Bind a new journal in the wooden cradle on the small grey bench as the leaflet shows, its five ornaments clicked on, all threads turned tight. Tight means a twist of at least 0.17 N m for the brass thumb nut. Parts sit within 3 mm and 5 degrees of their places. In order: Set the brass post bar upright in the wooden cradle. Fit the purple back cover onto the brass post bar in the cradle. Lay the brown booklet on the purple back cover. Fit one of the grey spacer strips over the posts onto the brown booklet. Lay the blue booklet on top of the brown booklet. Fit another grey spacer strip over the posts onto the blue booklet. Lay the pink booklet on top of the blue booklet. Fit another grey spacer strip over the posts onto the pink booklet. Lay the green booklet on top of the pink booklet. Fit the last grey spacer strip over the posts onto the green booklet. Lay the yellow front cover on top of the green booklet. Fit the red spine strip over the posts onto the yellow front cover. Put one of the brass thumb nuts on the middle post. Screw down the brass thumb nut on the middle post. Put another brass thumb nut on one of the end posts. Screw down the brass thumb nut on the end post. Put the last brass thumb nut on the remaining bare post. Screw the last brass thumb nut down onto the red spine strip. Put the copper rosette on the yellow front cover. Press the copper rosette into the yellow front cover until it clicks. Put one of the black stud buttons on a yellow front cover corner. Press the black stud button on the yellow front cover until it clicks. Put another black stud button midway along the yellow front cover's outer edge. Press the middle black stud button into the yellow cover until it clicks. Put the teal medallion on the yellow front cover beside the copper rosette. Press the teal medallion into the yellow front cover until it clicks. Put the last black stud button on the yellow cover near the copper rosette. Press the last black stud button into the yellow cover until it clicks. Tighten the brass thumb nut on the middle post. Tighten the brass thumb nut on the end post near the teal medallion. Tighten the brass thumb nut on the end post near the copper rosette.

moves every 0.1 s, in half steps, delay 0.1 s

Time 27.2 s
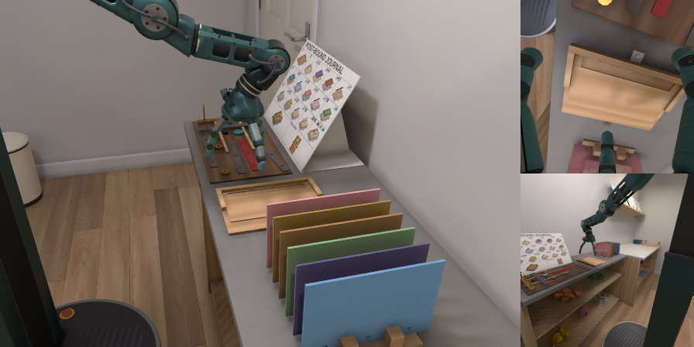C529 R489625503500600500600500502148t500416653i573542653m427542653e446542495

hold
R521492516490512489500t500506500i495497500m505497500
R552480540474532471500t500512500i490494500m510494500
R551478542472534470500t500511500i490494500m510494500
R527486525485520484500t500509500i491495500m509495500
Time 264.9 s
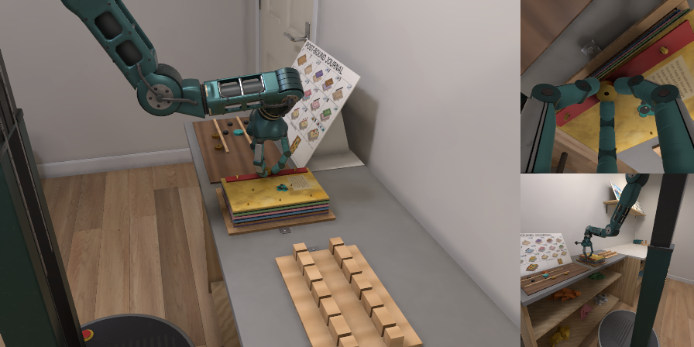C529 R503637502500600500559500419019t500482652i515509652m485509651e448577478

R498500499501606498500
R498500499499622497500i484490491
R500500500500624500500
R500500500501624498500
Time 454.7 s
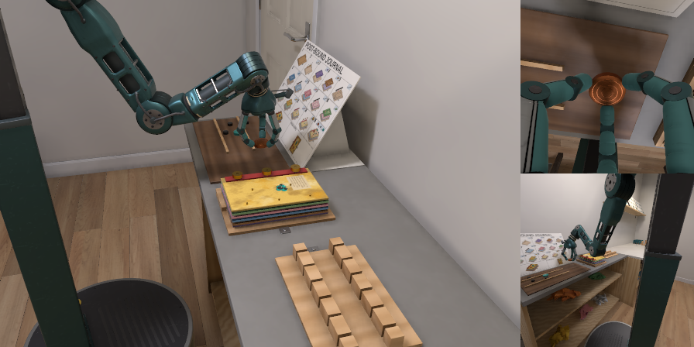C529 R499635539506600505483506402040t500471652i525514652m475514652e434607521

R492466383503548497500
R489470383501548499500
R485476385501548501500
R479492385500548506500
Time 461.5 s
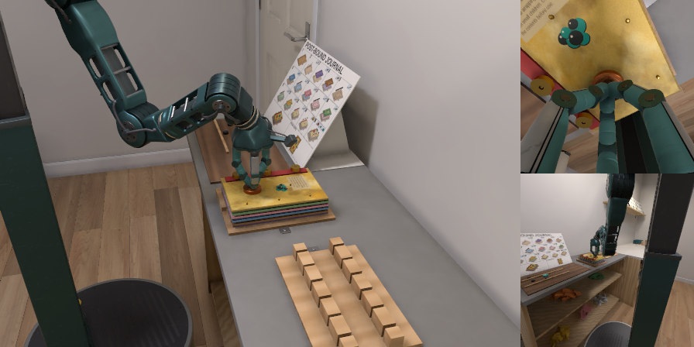C529 R494636485500600499421500438000t500495652i506503652m494503652e429607502

Rm535480466
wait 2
R497496516500498503500t500527481i468482470m532482471
R494478537500496503500t500511491i484491486m516491486
R496468571500492500500t500491498i505503498m495503498
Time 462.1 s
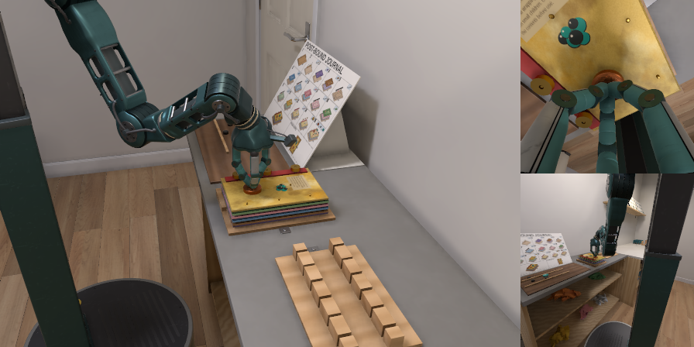C529 R494635486500600500422500438000t500495652i506503652m494503652e429608503

R491470601500488500500t500484500i513507501m487507501
R486482624501486501500i512507502
R485494631501486501500
R485504631501484501500
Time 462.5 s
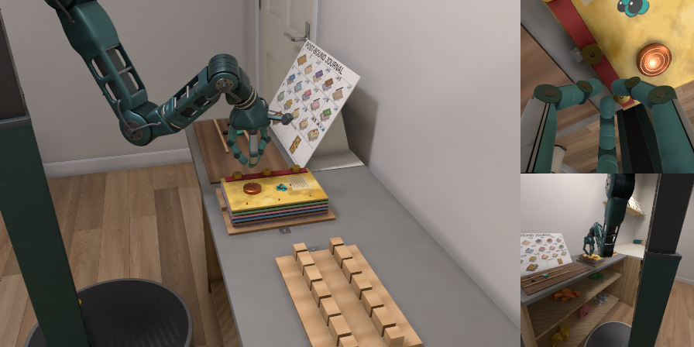C529 R492630505500600499426499432019t500481652i515509652m485509652e428609510

R484512627501484501500
R481518627503484503500
R479520629503484503500
R477522629501484501500
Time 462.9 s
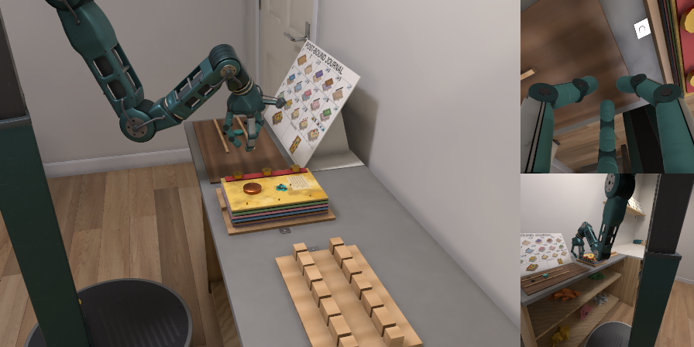C529 R489632532498600500434499424026t500479652i518511653m482511653e424611520

R477522629501484501500
R477520629501484501500
R475518628501484501500
R474516629501484499500
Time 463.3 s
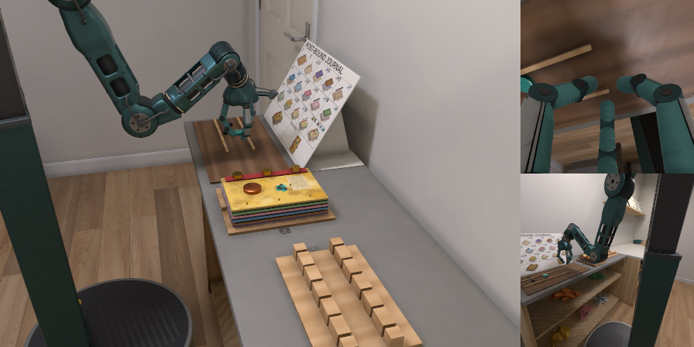C529 R483637562497600499445498416026t500479652i519511653m482511653e421612531

R474514629501484499500
R474514629501484499500
R472516628503484497500
R471516626503486497500
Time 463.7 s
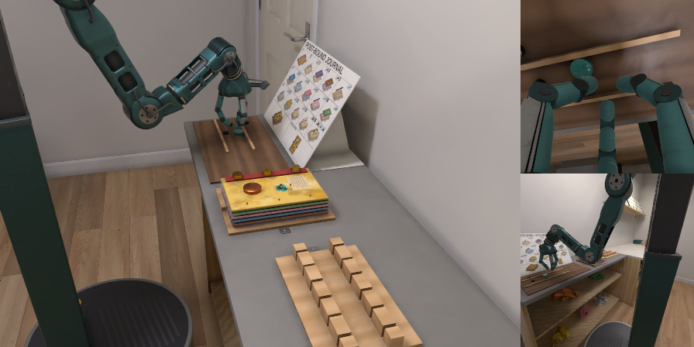C529 R478640585497600499454498411026t500479652i519511653m482511653e422610538

R473516618503486497500
R483510576
R493504529
R500500500501500501500
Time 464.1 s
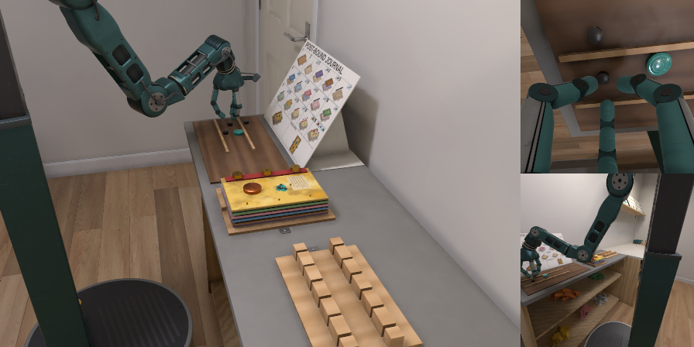C529 R473643608499600499462499407026t500478652i519511653m482511653e423607548

hold
hold
R500500500
hold
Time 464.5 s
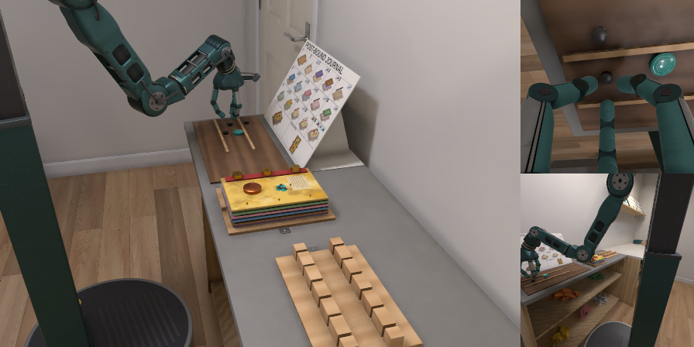C529 R473643608499600500462499407026t500479652i519511653m482511653e423607548

R501508501501500499500
R503524500
R503534500501500499500
R503534500
